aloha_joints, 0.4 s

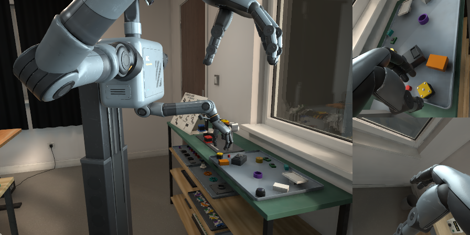R joints 0 81 40 103 -102 95 -165, 456 -441 523, 0 0 -100, 98 -18 0, 96, tips 17 -13 122, 29 106 123, 6 107 125, -18 107 121. L joints -29 22 7 124 35 -67 -21, 360 366 78, -10 4 -99, -94 31 11, 43, tips 17 -17 124, 26 -76 125, 6 -76 124, -13 -40 67. Torso joints 806. Base. Camera 465 -928 515, -25 94 -21, 97 26 -2
[-0.511, 0.384, 0.118, 2.164, 0.616, -1.166, -0.367, 0.44, 0.017, -0.017, 0.124, 0.026, -0.076, 0.125, 0.006, -0.076, 0.124, -0.013, -0.040, 0.067, -0.008, 1.417, 0.705, 1.795, -1.783, 1.659, -2.883, 1.00, 0.017, -0.013, 0.122, 0.029, 0.106, 0.123, 0.006, 0.107, 0.125, -0.018, 0.107, 0.121, 0.806, 0.000, 0.000, 0.000]

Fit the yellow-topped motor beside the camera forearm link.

[-0.510, 0.358, 0.073, 2.062, 0.589, -1.069, -0.408, 0.44, 0.017, -0.017, 0.123, 0.026, -0.076, 0.125, 0.006, -0.075, 0.124, -0.013, -0.040, 0.067, -0.008, 1.417, 0.704, 1.795, -1.783, 1.658, -2.883, 1.00, 0.017, -0.013, 0.122, 0.029, 0.106, 0.124, 0.006, 0.107, 0.125, -0.018, 0.107, 0.121, 0.806, 0.000, 0.000, 0.000]
